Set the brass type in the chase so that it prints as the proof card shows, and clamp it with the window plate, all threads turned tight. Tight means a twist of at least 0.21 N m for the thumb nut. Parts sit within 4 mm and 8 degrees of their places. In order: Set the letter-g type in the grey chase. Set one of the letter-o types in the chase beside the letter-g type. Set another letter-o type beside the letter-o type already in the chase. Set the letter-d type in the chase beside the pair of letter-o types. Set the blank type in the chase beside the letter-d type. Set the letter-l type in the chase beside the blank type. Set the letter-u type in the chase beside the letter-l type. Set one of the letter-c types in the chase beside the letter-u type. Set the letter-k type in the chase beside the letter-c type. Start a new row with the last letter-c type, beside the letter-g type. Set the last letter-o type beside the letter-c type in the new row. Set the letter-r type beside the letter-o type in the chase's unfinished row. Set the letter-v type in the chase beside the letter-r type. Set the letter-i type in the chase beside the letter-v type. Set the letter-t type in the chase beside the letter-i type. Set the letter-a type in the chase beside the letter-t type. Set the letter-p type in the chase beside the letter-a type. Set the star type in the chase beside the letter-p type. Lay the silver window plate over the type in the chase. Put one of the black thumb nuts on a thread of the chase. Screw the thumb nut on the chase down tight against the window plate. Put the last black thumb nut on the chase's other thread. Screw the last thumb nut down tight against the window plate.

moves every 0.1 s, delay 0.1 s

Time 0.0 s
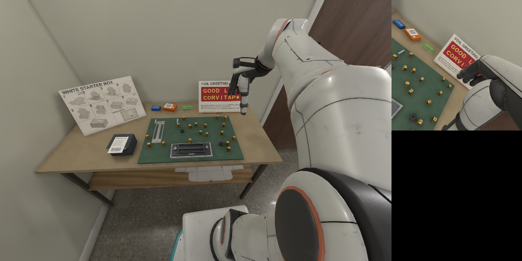C544 R547579383500600500487500599136t521485675i530648677m506649678r482650673l460647646e531529251 E493544

hold
E505501
E518502
E539504
E562507
E585510
E607513
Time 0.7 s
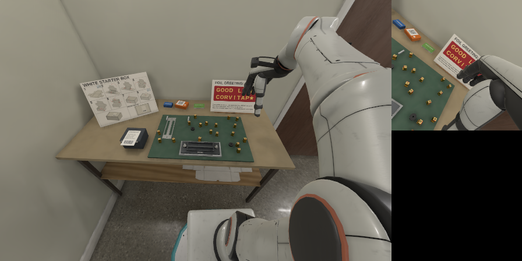C545 R574578372500600500505500600136t521485675i530648677m506649678r482650673l460647646e534529245 E503546

E628515
E645516
E659518
E671519
E678521
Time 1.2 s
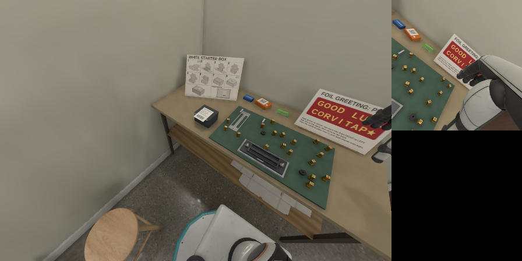C550 R646577299500600500565500576136t521485675i530648677m506649678r482650673l460647646e537527222 E540550

E681521
E681521
E678520
E671520
E660519
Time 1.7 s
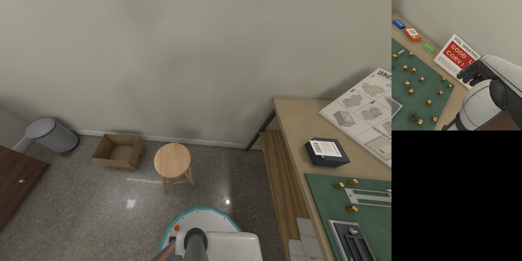C556 R638575148500600500599500489136t521485675i530648677m506649678r482650673l460647646e513525195 E597556

E646517
E629515
E609512
E587510
E562507
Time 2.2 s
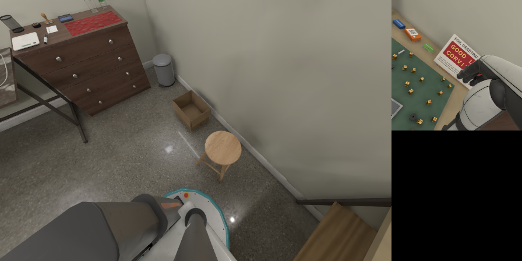C562 R530573075500600500558500419136t521485675i530648677m506649678r482650673l460647646e482524199 E645562

E537504
hold
hold
hold
hold
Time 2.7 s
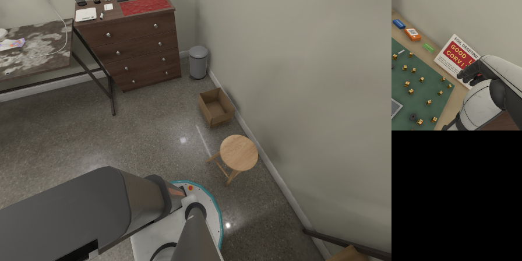C563 R502573072500600500543500410136t521485675i530648677m506649678r482650673l460647646e476523203 E655563

hold
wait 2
B493498496
B479496490
B467493485
R498498503 B465492483
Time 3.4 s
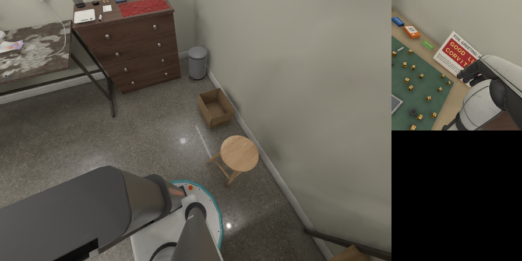C563 R502573073499600501544501410136t521485675i530649677m506649678r482650673l460647646e475523203 E655563

B474494487
hold
hold
hold
hold
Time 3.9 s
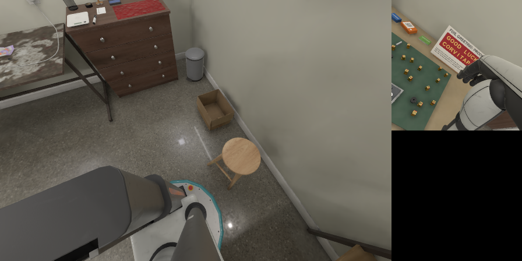C563 R502573072500600500543500410136t521484675i530649677m506649678r482650673l460647646e476523203 E655563

hold
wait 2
E499500
E490499
E472496
E449493
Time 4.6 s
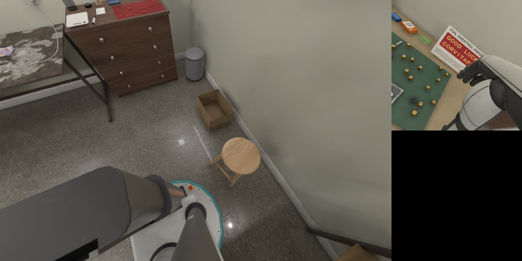C563 R506573072500600500545500411136t521484675i530649677m506649678r482650673l460647646e477523202 E653563

E425489
E402486
E381482
E362480
E346477
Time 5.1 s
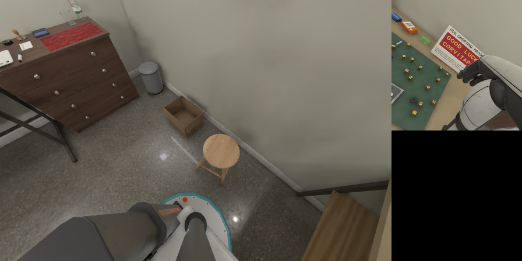C559 R579574092500600500581500442136t521484675i530649677m506649678r482650673l460647646e494525194 E626559

E334476
E326475
E320474
E319473
E321474
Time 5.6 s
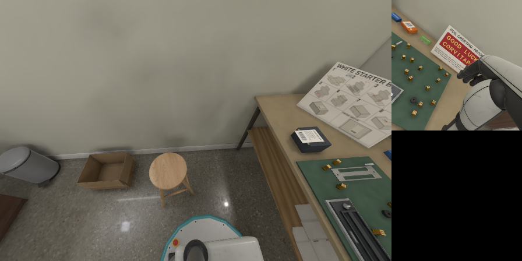C551 R660576210500600500595500530136t521484675i530649677m506649678r482650673l460647646e527527203 E573551

E327475
E338476
E353478
E370481
E390484
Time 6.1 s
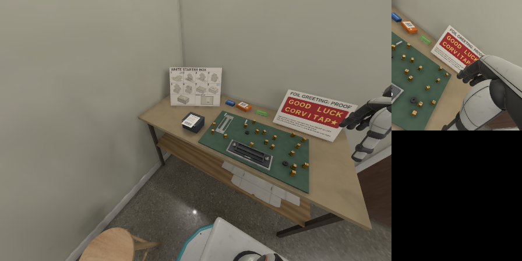C543 R615579341500600500536500593136t521484675i530649677m506649678r482650673l460647646e538530233 E521543

E412487
E437491
E462494
hold
hold
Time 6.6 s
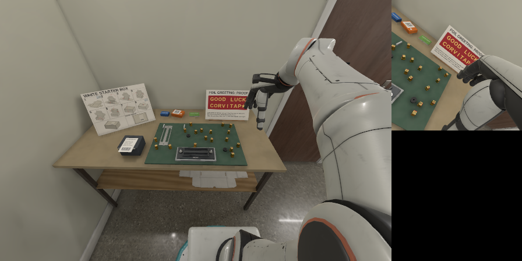C540 R561581377500600500497500600136t521484675i530649677m506649678r482650673l460647646e533531247 E498540

hold
hold
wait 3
R500503500e500504500
R500511500e500511500
R500519499e500518500
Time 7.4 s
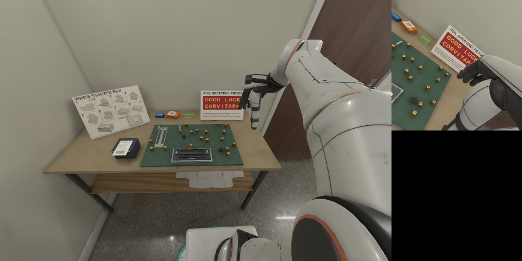C540 R559581378500600500495500600136t521484675i530649677m506649678r482650673l460647646e533531247 E497540

R500524499e500521499
R500524500e500521499
R500522500e500520500
R500516499e500520500
R501508499e500516501
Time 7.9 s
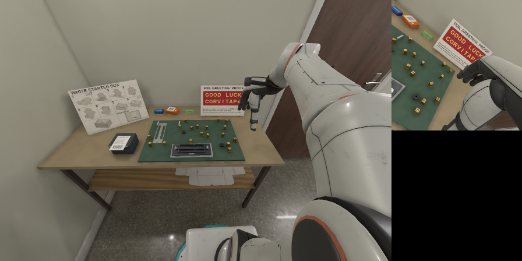C540 R559582378500600500495500600136t521484675i530649677m506649678r482650673l460647646e533531247 E497540

hold
R500499500
hold
hold
hold
Ri499500500m500495500r500499500
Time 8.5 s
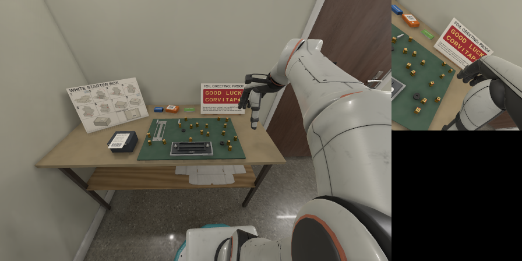C540 R559580378500600500495500600136t521484675i530649677m506649678r482650673l460647646e533531247 E497540

Ri496500500m500466495r500478502l501493503
Ri494500500m501429471r500439488l503462509
Ri493500499m502427444r503413448l509419487
Rm503454440r504435425l509418448
Rm502483463r503472443l506452435
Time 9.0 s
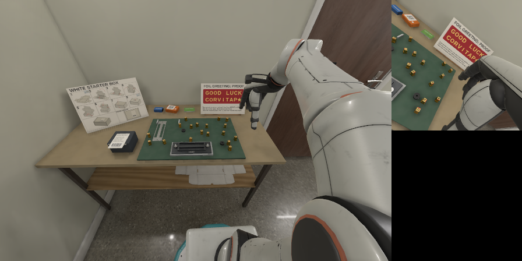C540 R559580378500600500495500600100t521484675i522644678m508567624r485559623l468564632e533531247 E497540

Rm501496487l501490458
Rm500498492r500500496l500502482
Rt500501500i499500500r500501494l501502493
R500502504500502500500t500507501i500494500r500501494
R500505510500504500500t500512501i500490500
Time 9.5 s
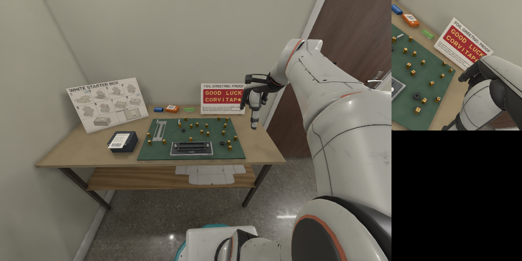C540 R559581378500600500496500600093t522487676i521641678m508562606r486557595l470555585e533531248 E497540

R500509519500506500500t500516501i500489500
R500512526501508500500t500513500i500490499
R499514530501510500500t500513500i500489500
R499515531501511500500t500513500i500489500
R499516532502512500500t500513500i500487500
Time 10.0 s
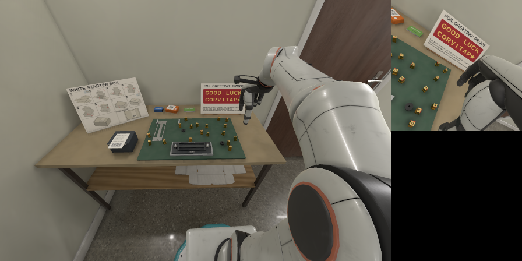C540 R559588392500600499513501599062t522509677i521622678m508562605r486557594l470556585e536530258 E497540

R499515532502511499500t500511500i500488500
R499515532502511499500t500510500i500488500
R499514532502511500500t500510500i500488500
R499515532502511500500t500509500i500488500
R499515532502511499500t500509500i500488500
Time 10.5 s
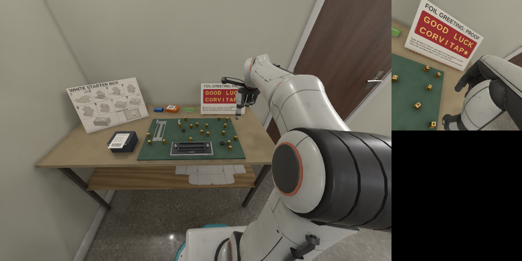C540 R558597410500600500533500594035t522526677i522603678m508562605r486557594l470556585e539532273 E497540

R499515531502511499500t500510500i500495500
R499515531501512499500t500510500i500495500
R499516531501511499500t500503499i500494499r500500499
R498517531502511499500t500499500i500499500
R499518530502511499500t499502500i499499500
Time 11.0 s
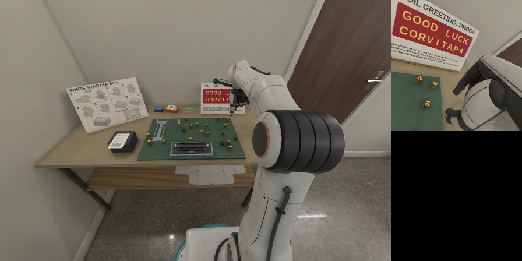C540 R557606427501600501552499585021t522535676i522594678m509562605r486557594l470556585e538537291 E497540

R499519530502510499500t500509499i500492498m500500498r500501498l500500499
R500521528501509500500t500501500i500499500m500501500r500501500l500499500
R500522526501509500500t501500500i500499500m500500501l500500501
R499524523501508499500t501507499i501493499m500500499r500500499l500500498
R499525519501507499500t500499500i499500500m500500501r500500501l501500500
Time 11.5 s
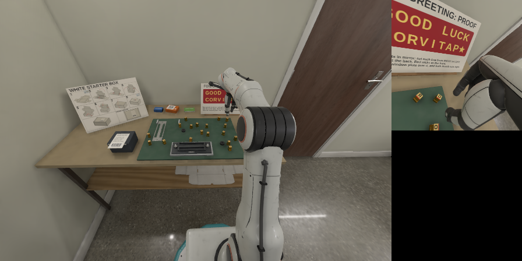C540 R557618442501600501567498575015t522540676i522591678m509562605r486557593l470555584e537546309 E497540

R500522512501505499500t499499501i499503501
R500517505t499496501i499506501r500500501l500500501
R500508501m499500500
R500502500501500500500
R500499499i500501500
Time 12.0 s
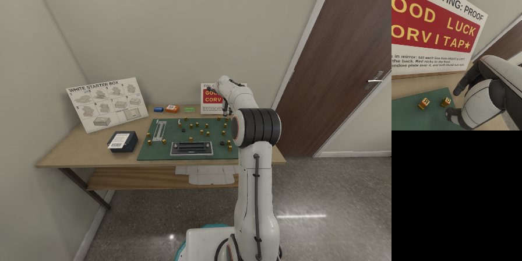C540 R557626446502600502570497571017t521539677i522593678m508562606r486557594l469555584e536550314 E497540

hold
Ri500501500
hold
Ri500501500m499500500
R501498498
hold
Ri501501500m499500500
hold
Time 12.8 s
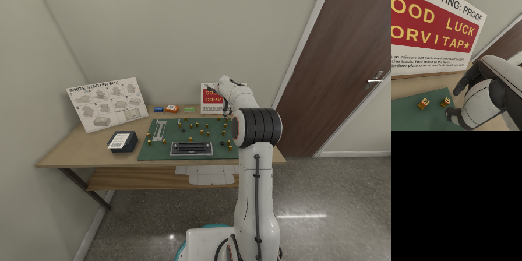C540 R557626446502600502570497571018t521539677i524594678m507562606r486557594l469555584e537549313 E497540

Rm498500500
R500501500i501500500
R500506503500501500500
R501510504500502500500
R501513503500502500500
R500512501m499500500
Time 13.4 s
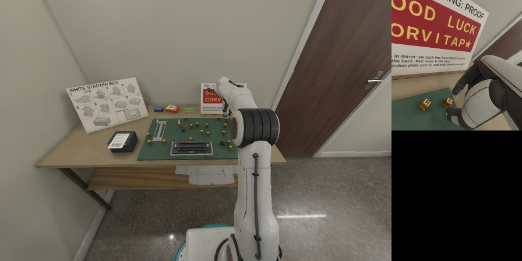C540 R557630447502600502571497570017t521539677i525593678m506562606r486557594l469555584e536551316 E497540

R500511500
R500507499i500501500m498500500
R500504499
Ri501501500
Rm498499500
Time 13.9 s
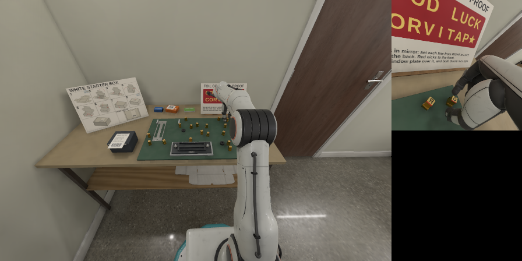C540 R557634447502600502572497570017t521539677i526593678m504562606r486557594l469555584e536552317 E497540

Rt500504500i500499500m499499500
Rt500510500i501494500
Rt500512500i501493500m499500500
Rt500510500i501492500
Rt500504500i501492500m499501500
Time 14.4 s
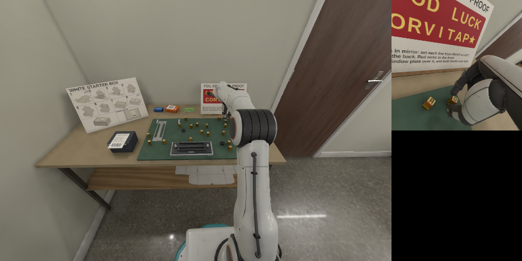C540 R557634447502600502572497570004t522549677i529589678m503561605r486557594l469555584e536552317 E497540

Rt500499500i500500499m499501500
Rt500505498i499496498m500501499r500500499l501500499
Rt501511497i499492497m502499496r500500496l501501496
Rt501515495i498488496m503499495
Rt502513496m503499495r500500496l501501496
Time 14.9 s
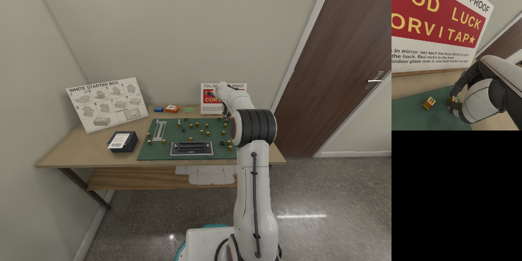C540 R557634447502600502572497570000t520554676i529583677m504561602r486557590l470556581e536552317 E497540

R501498499m502500495r500500496l501501497
R501497499t503511497i498488496m502500496r500500496l501501497
R500492499m502500496r500501496l500501497
R500482499m501500496r500501496l500501497
R499474497m501500496r500501496l500501497
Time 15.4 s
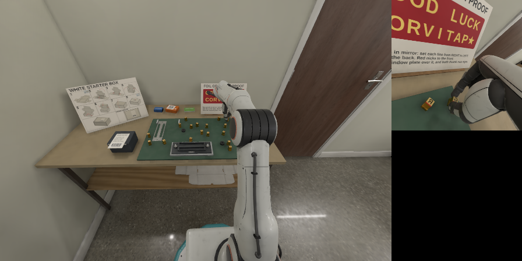C540 R557631447502600502572497570000t520554676i525583677m508561595r486558585l470558576e536551316 E497540

R496470493500498500500m501500496r499501496l500501497
R490472486500495501500i500489496m501501496l500501497
R482480474499492501500t503512496r499502498
R475488465498489501500
R472494461498487501500i501488496m500502499r500502499
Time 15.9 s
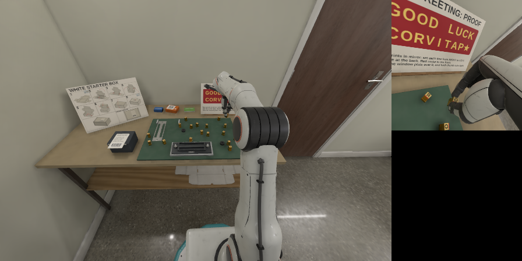C540 R549619437501600501563498578000t519554676i524583677m509562590r486560580l469559573e535543304 E497540

R472498460497486502500
R471500459497486502500
R471500459497486502500
R471499459497486502500
R471499460497487502500t502512496
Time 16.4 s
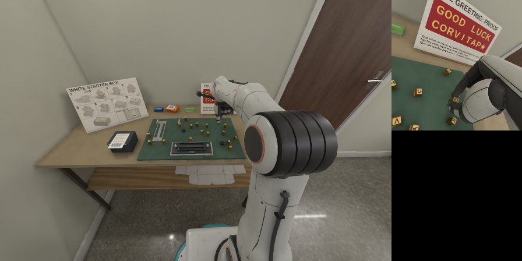C540 R533619415500600498540502591000t519553676i524583677m509564589r486561580l469559572e534534282 E497540

R471500460497487501500
R471500460497486501500
R471500459496486501500
R471500460496486502500
R471501461496487502500
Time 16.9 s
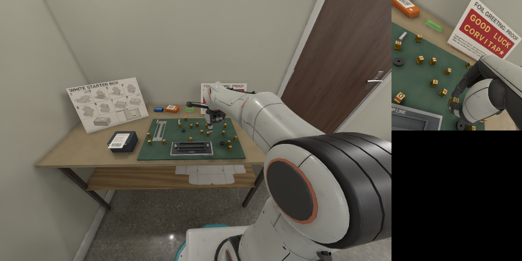C540 R517619394500600494516506599000t518553676i524583677m509564589r486561580l469559572e536530264 E497540

R474504465497488501500
R481507474497491501500t501512496
R489511485497495501500
R495515494498498501500
R499514499499499501500
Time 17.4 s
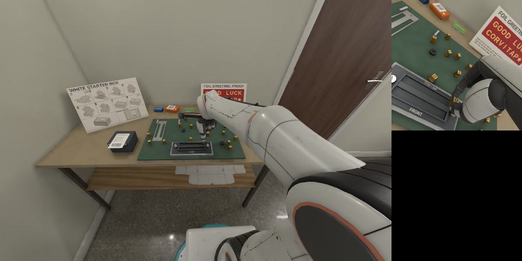C540 R508624382501600491502509600000t517554675i524583677m509564589r486561580l469559572e537530257 E497540

R501508499
R501501499
hold
hold
hold
R503500504501508502500
